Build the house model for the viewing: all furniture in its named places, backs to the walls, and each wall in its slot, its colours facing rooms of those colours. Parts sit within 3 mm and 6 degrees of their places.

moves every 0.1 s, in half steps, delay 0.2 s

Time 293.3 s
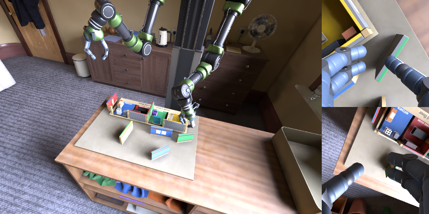C543 R422592440500600500595500532029t500476646i512523646m488523647e476596495 L553667394516597518555507416024t500521645i512480646m488480647e585598468

L521528490499528498500
L509514498
hold
hold
L501498502500500500500
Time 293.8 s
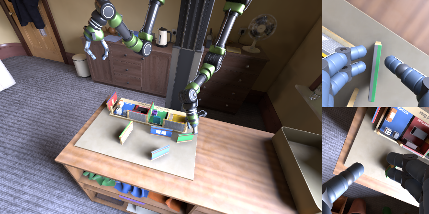C543 R422592440500600500595500532029t500476646i512523646m488523647e476596495 L561673389524596512523506403024t500521645i512480646m488480647e589600471

L501500502
L501516502
L501538502
L500552500
L500556500
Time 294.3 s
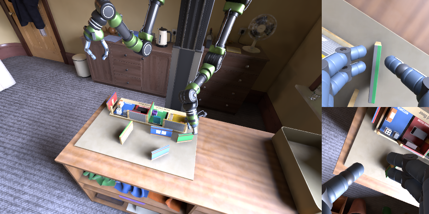C543 R422592440500600500595500532029t500476646i512523646m488523647e476596495 L561674389524596512523506403024t500521645i512480646m488480647e589600471

L500542500
hold
hold
Lt500498500i500502500m500502500
L503500503t500495500i500505500m500505500
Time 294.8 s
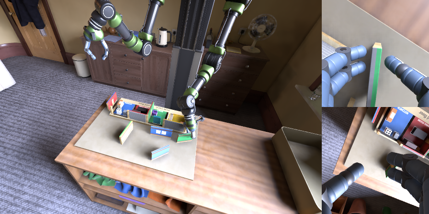C543 R422592439500600500595500532029t500476646i512523646m488523647e476596495 L561683389524596512523506403024t500521645i512480646m488480647e587599468

hold
Lt500495500i500505500m500505500
Lt500495500i500505500m500505500
Lt500495500i500505500m500505500
Lt500495500i500505500m500505500
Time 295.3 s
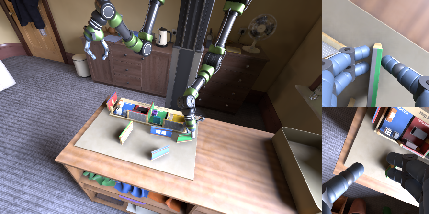C543 R422592440500600500595500532029t500476646i512523646m488523647e476596495 L561683389524596512522506403013t500515645i512485647m488486647e587599469

Lt500498499i500501499m500502499
Lt500494497i500504498m500504498
Lt500490495i500507496m500507496
Lt500489495i500508497m500508497
L503490500i500508497m500509497
L501478502
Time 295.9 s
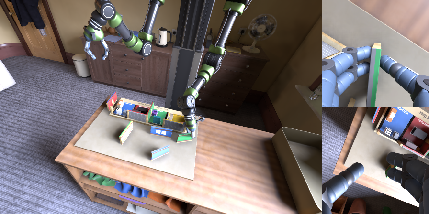C543 R422592440500600500595500532029t500476646i512523646m488523647e476596495 L561683389524596512522506403008t500512645i512488646m488488646e587599469

L501466502
L501460502
L501466502
hold
hold
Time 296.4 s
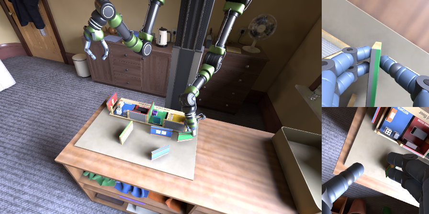C543 R422592440500600500595500532029t500476646i512523646m488523647e476596495 L561679389524596511522506403007t500512645i512488646m488488647e588599470

hold
hold
L501474502
L500448503500498500500
L485418510498482501500
L466402519498460501500
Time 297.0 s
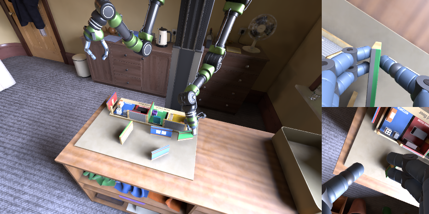C543 R422592439500600500595500532029t500476646i512523646m488523647e476596495 L561676389524596512522506403007t500512645i512488646m488488647e589600471

L443410531498434504500
L422428541495414507500
L419454550492404515500
L423472554487400522500
L436486558482402531500
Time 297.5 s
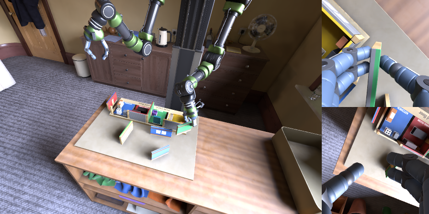C543 R422592440500600500595500532029t500476646i512523646m488523647e476596495 L553660393518597516549506413007t500512645i512488646m488488647e586599469

L451494559479404540500
L458500558480408547500
L461502555482408550500
L455500552491408550500
L451496550499408551500
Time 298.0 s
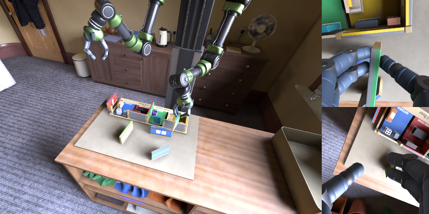C543 R421592440500600500595500532029t500476646i512523646m488523647e476596495 L539657404487599506591515462007t500512645i512488646m488488647e586600474

L446490547506408550500
L442484546515408548500
L436478542522408544500
L429474540530408540500
L418472540539408535500
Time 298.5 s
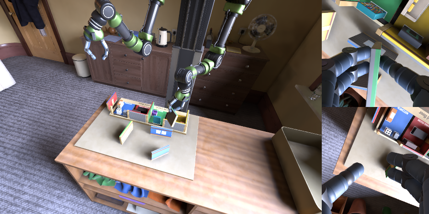C543 R422592440500600500595500532029t500476646i512523646m488523647e475596495 L528656413456589485586546521007t500512645i512488646m488488647e594603483

L408476538543410529500
L403488529550414512500
L404506517554420495500
L414526498556438475500t500491497m500509496
L432540485554460464500
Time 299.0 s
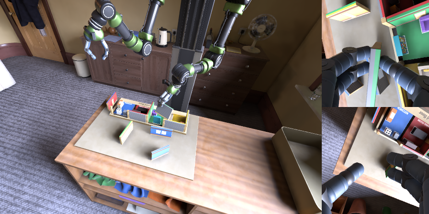C543 R422592440500600500595500532029t500476646i512523646m488523647e475596495 L511652421450583476543548576007t500512645i512488646m488488647e592602482

L455538481544480465500
L473530484530492471500
L489516491517496483500
hold
hold
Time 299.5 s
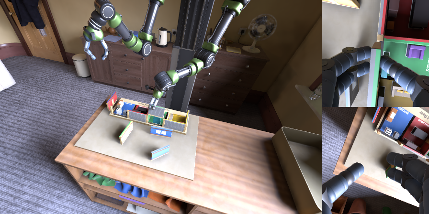C543 R421592439500600500595500532029t500476646i512523646m488523647e476596495 L497659419473596494523512596007t500512645i512488646m488488646e572593465

hold
hold
hold
L501502502501502502500
L503504503503504500500
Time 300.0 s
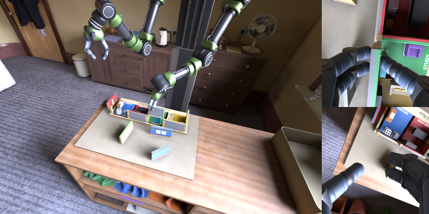C543 R422592440500600500595500532029t500476646i512523646m488523647e476596495 L497660419477597497523508597007t500512645i512488646m488488646e569591462

L504508505
L504508505501502502500
L504510502
L504510502
L503514500
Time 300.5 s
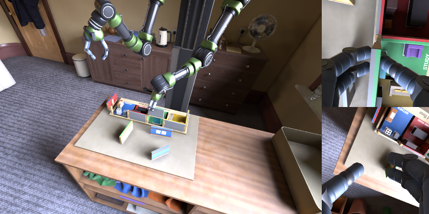C543 R421592440500600500595500532029t500476646i512523646m488523647e476596495 L497661419477597499524507597007t500512645i512488646m488488646e568590461

L501516502
L504516502
hold
hold
hold
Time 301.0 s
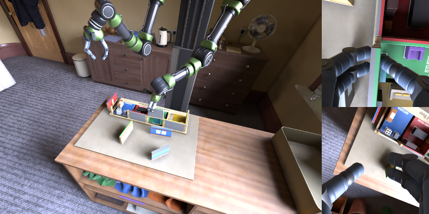C543 R421592440500600500595500532029t500476646i512523646m488523647e476596495 L496664419476597499524507597007t500512645i512488646m488489646e568590461

hold
L504482502
L500466503
L500464503
hold
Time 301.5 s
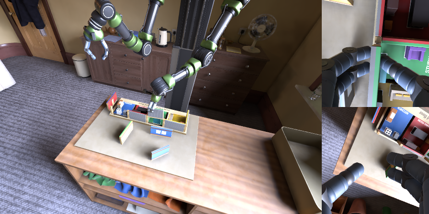C543 R421592440500600500595500532029t500476646i512523646m488523647e476596495 L497664419476597499524507597007t500512645i512488646m488489646e568590461

hold
hold
hold
hold
L506500500503502503500
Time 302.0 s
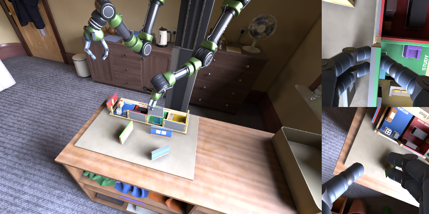C543 R422592440500600500595500532029t500476646i512523646m488523647e476596495 L496660419476597499524507597007t500513645i512488646m488489646e568590461

L507500499505502506500
L509502498505504509500
L509504498505502509500
L507508499504502507500
L506510500
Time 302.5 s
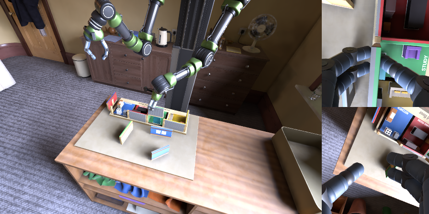C543 R421592440500600500595500532029t500476646i512523646m488523647e476596495 L497660419474596501525506597007t500513645i512488646m488489646e569590461

L504512502
L504512502
L504516502
L504518502
L503516503
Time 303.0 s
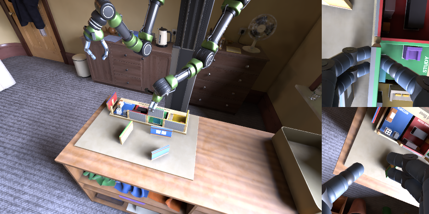C543 R421592440500600500595500532029t500476646i512523646m488523647e476596495 L497662419471596503526505596007t500513645i512488646m488489646e569590460

L501508502
hold
hold
hold
L503516500
L503538500498500501500
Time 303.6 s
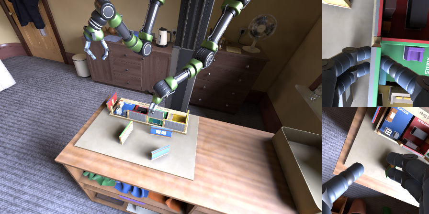C543 R421592440500600500595500532029t500476646i512523646m488523647e476596495 L497665419471596503526505596007t500513645i512488646m488489646e569590460

L504560502
L504570502
L503562503
L501548502
L503530503
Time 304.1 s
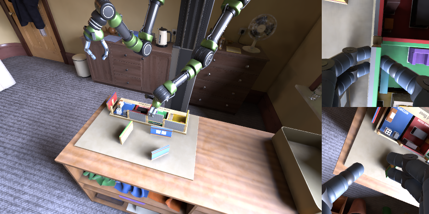C543 R421592440500600500595500532029t500476646i512523646m488523647e476596495 L497674419470595502526506596007t500513645i512488646m488489646e567588458

L504520502
L503516503
L503516500
L501512502
hold
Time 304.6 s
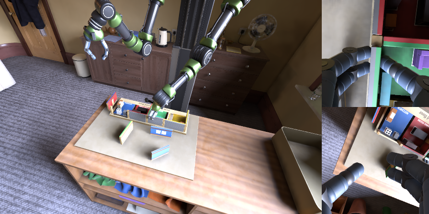C543 R422592440500600500595500532029t500476646i512523646m488523647e476596495 L497681419470595502526506596007t500513645i512488646m488489646e564585454

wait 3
Lt500495498i500504499m500504499
Lt500501500i500501500m500501500
Lt500502500i500498500m500498500
Lt500503500i500497500m500497500
Lt500503500i500496500m500496500
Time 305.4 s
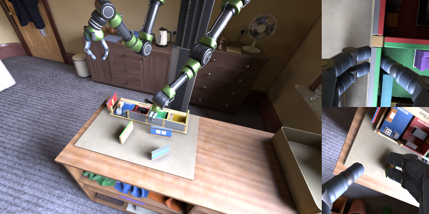C543 R422592440500600500595500532029t500476646i512523646m488523647e476596495 L497682419470595502526506596009t500514646i512487646m488488646e562583453

Lt500503500i500496500m500496500
Lt500503500
Lm500498500
L504488502
L504470502m500499500
L507446499494506505500t500502500i500498500m500497500
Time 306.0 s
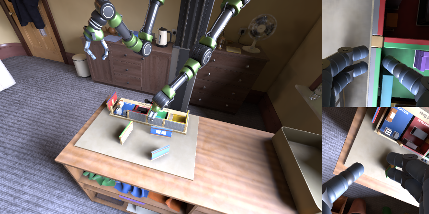C543 R421592440500600500595500532029t500476646i512523646m488523647e476596495 L497682419470595502526506596019t500518646i512483646m488483646e562583453

L513424494486520515500
L525420486475538527500t500502500i500498500
L538434477463556537500
L547456469455570542500
L551474464452580542500
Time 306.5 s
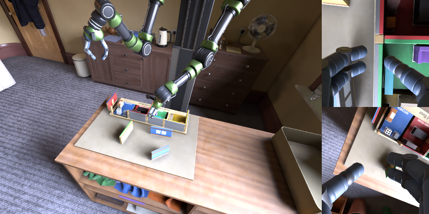C543 R421592440500600500595500532029t500476646i512523646m488523647e476596495 L498674418467594500531511595023t500520646i512481646m488481646e570591460

L551486461449586539500
L550494459449588533500
L542498466450590528500
L531500475450592522500
L519500486452594515500
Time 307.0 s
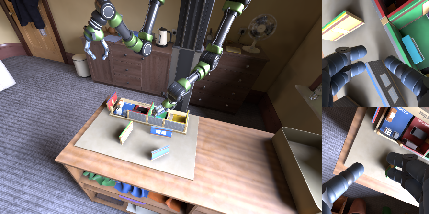C543 R422592440500600500595500532029t500476646i512523646m488523647e475596495 L507666410438579498565552555024t500521646i512480646m488480646e583598468

L510500494453596509500
L505498496454596505500
L502498499454598503500
L505498496455598497500
L512500489454596493500
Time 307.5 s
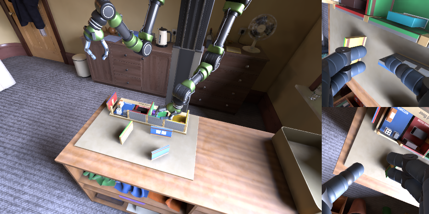C543 R422592440500600500595500532029t500476646i512523646m488523647e475596495 L511666407434573516572568487024t500521646i512480646m488480646e585598469

L523500480451594487500
L532502472450592482500
L536504466451592477500
L539508466451590471500
L539512466450586467500
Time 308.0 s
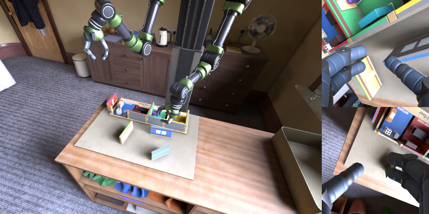C543 R421592440500600500595500532029t500476646i512523646m488523647e476596495 L513666404454584529545550426024t500521646i512480646m488480646e584598468

L535518470453580464500
L530522474457568466500
L524528482467554471500
L516526488476536478500
L509518495487520488500
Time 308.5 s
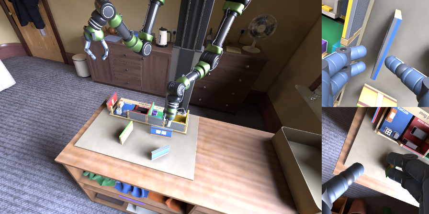C543 R422592440500600500595500532029t500476646i512523646m488523647e476596495 L521670397490598516500516401024t500521646i512480646m488480646e583598470

L504508499
hold
hold
hold
L501520502
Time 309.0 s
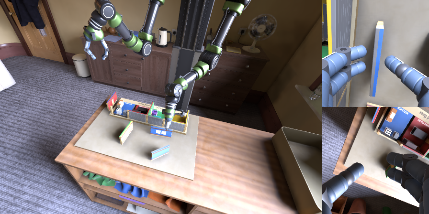C543 R421592440500600500595500532029t500476646i512523646m488523647e476596495 L523673395501600506484506401024t500521646i512480646m488480646e583599471

L501542502
L501558502
L500556500498500501500
L501540502
hold
hold
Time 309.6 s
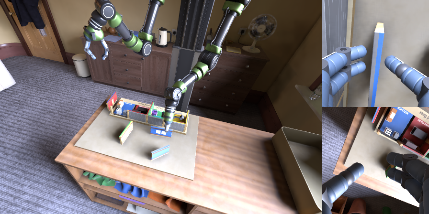C543 R421592440500600500595500532029t500476646i512523646m488523647e476596495 L523681395501600506485507401024t500521646i512480646m488480646e581598470

Lt500496500i500504500m500504500
Lt500495500i500505500m500505500
Lt500495500
Lt500495500i500505500m500505500
Lt500495500i500505500m500505500
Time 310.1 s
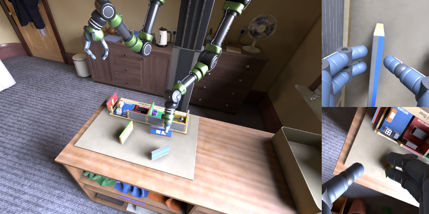C543 R422592440500600500595500532029t500476646i512523646m488523647e476596495 L523684395501600506484506401019t500518646i512483646m488483646e581597469

Lt500495500i500505500m500505500
Lt500499500i500505500m500505500
Lt500497498i500502499m500502499
Lt500492497i500504498m500504498
Lt500488495i500507497m500507497
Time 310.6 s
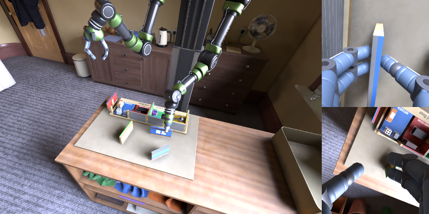C543 R421592440500600500595500532029t500476646i512523646m488523647e476596495 L523684395501600506484506401009t500514646i512488647m488488647e581597469

L503496500i500507497m500507497
L503482500i500509497m500509497
L503464500
L501438502t500490496
L501416502
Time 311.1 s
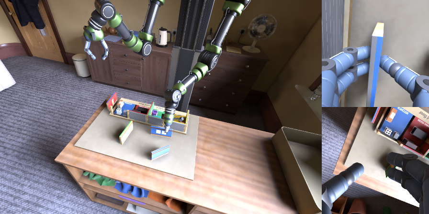C543 R421592440500600500595500532029t500476646i512523646m488523647e476596495 L523683395501600506484506401007t500512645i512488647m488488647e581597469

L501402502
L503396503
L501404502
L501418502
L501448502
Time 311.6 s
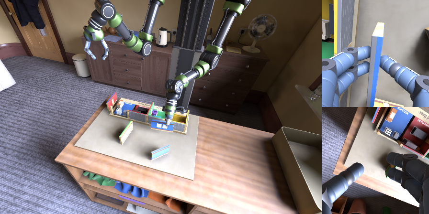C543 R422592440500600500595500532029t500476646i512523646m488523647e475596495 L523666395500600505485505401007t500512645i512488647m488488647e584599472

L501472502
hold
hold
hold
L505496512501484502500
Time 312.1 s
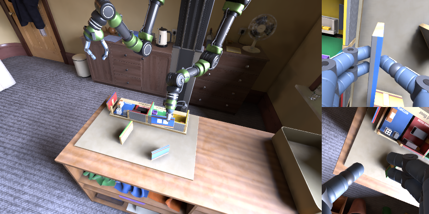C543 R421592440500600500595500532029t500476646i512523646m488523647e476596495 L523657395501600506484506401007t500512645i512488647m488488647e584599473

L508496525503464503500
L510496545505438506500
L512498556505418509500
L512498559505404512500
L512498553503396513500
L511498546503392513500
